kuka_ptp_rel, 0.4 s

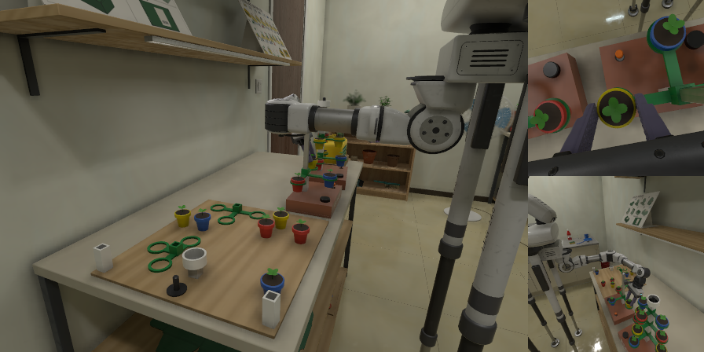R joints -3 91 89 85 65 94 96, 597 -369 152, -41 -1 -91, -3 100 0, 49. Torso joints 643. Base. Camera 329 758 434, 37 -88 -30, -92 -39 1

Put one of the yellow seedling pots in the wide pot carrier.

PTP_REL {A1 -0.04, A2 -1.53, A3 1.37, A4 0.20, A5 1.62, A6 -1.51, A7 0.50}
GRIP(46.7)
